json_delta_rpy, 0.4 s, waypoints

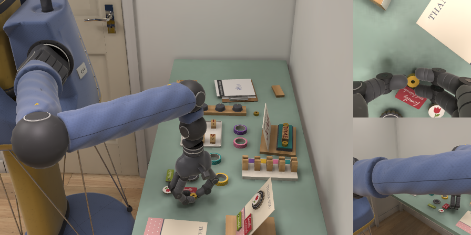R 562 -490 21, 0 1 -100, -91 -42 0, 11, tips 0 -19 158, 15 14 160, -15 15 160. Base. Camera 575 -1553 985, -5 84 -53, 100 3 -4

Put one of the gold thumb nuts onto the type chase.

{"arm": {"position": {"x": -2.4, "y": 28.3, "z": 34.1}, "rotation": {"roll": -0.3, "pitch": 0.1, "yaw": 8.0}, "grip": 0.00, "thumb": {"thumb_x": 0.0, "thumb_y": 2.4, "thumb_z": -0.9}, "index": {"index_x": 0.0, "index_y": -2.4, "index_z": -0.9}, "middle": {"middle_x": 0.0, "middle_y": -2.6, "middle_z": -1.1}}}
